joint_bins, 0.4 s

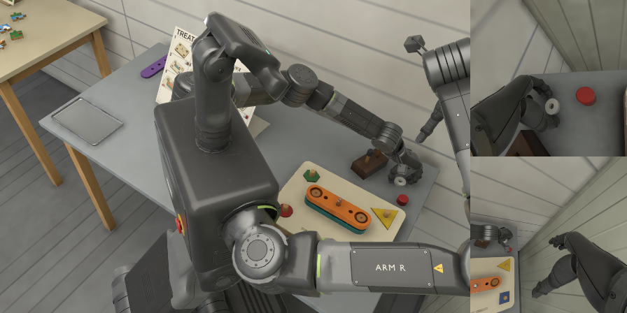R joints 115 34 -73 102 -99 101 -114, 456 -114 458, 0 0 -100, 100 0 0, 96, tips 15 -12 123, 21 106 124, 4 106 125, -13 107 122, -28 104 102. L joints 76 11 -103 53 61 -38 44, 643 42 14, 0 0 -100, -96 29 0, 47, tips 15 -15 124, 24 -78 125, 6 -78 125, -10 -40 66, -21 -39 60. Torso joints 325. Base. Camera -140 -474 1010, 23 61 -76, 94 -35 1

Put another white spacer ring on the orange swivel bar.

128 128 128 128 128 128 128 255 128 128 128 128 128 128 128 128 128 128 128 128 128 128 128 128 128 128 128 128 128 128 39 127 121 128 128 133 128 128 135 128 128 128 128 128 128 128 128 128 128 128
